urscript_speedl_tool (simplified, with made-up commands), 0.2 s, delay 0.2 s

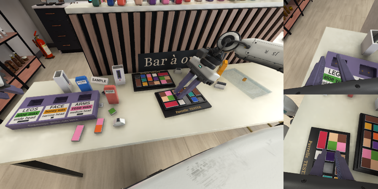R 179 381 348, -46 88 -11, -25 -1 97, 28. L -514 312 284, -33 79 52, 85 0 53, 35. Base. Camera 429, 0 74 67, 100 0 0

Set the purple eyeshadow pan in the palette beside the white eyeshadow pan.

right: speedl(in_tool([-0.006, 0.000, 0.011, 0.00, 0.00, 0.00]), a=5)
right: rq_move(207)
left: speedl(in_tool([0.000, 0.000, 0.000, 0.00, 0.00, 0.00]), a=5)
left: rq_move(185)
set_base([0.000, 0.000, 0.00])
